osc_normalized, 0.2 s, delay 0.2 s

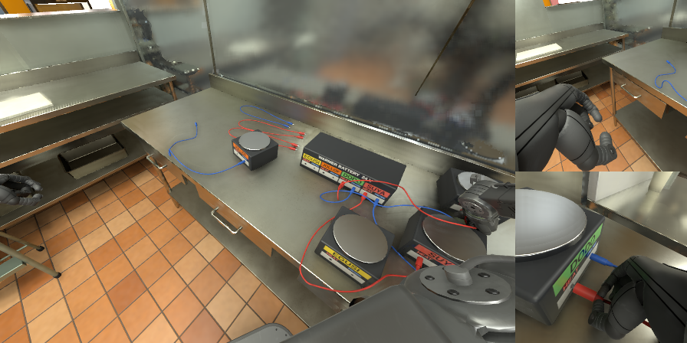R 197 -765 22, 37 -24 -90, -75 -64 -14, 0, tips 15 30 91, 16 47 92, 6 37 63, -8 34 55, -17 33 50. L 561 360 209, 20 -50 -84, -94 -34 -2, 8, tips 15 -25 90, 15 -54 91, 5 -36 62, -8 -34 55, -18 -33 50. Base. Head -20 45. Camera 128 -28 560, 66 -24 -71, -34 -94 0

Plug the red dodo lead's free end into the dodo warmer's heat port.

[0.022, -0.019, 0.005, 0.000, 0.000, 0.000, 1.00, 0.000, 0.008, -0.004, 0.001, -0.007, -0.003, 0.000, 0.000, -0.011, 0.000, 0.000, 0.000, 0.003, 0.000, -0.006, 0.000, 0.000, 0.000, 0.000, 0.000, 0.000, 0.79, 0.000, 0.000, 0.000, 0.000, 0.000, 0.000, 0.000, 0.000, 0.000, 0.000, 0.000, 0.000, 0.000, 0.000, 0.000, 0.000, 0.000, 0.000, 0.000, 0.000]
